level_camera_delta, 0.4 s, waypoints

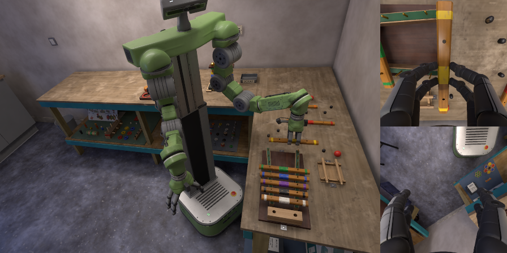R -145 810 541, 0 100 0, 80 0 60, 126, tips 18 -74 147, 18 74 147, -18 74 147, -18 -74 147. L 397 858 854, 1 100 1, 30 -1 96, 18, tips 19 17 146, 18 -17 146, -18 -17 146, -18 18 146. Base. Camera 955, -10 62 78, 99 15 0

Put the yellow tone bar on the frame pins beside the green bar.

R500500500500500500500 L445500421500499501485t500484494i500523489m500524489r500477490 B500500500
